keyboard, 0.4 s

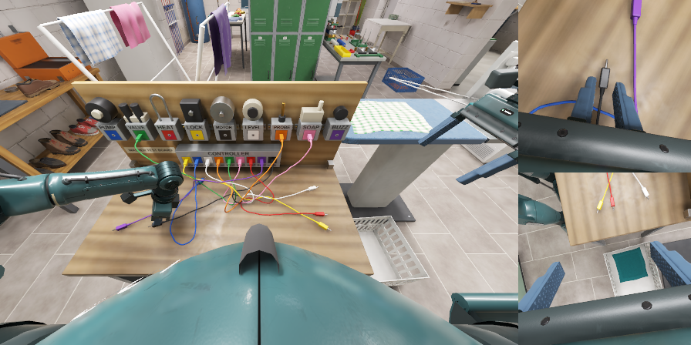R 403 262 272, -43 90 -3, -1 2 100, 110. L -338 531 266, -47 87 -15, -31 -1 95, 23. Base. Head 0 49. Camera 577, 0 75 66, 100 0 0

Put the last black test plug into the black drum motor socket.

L> a9 f25 s2
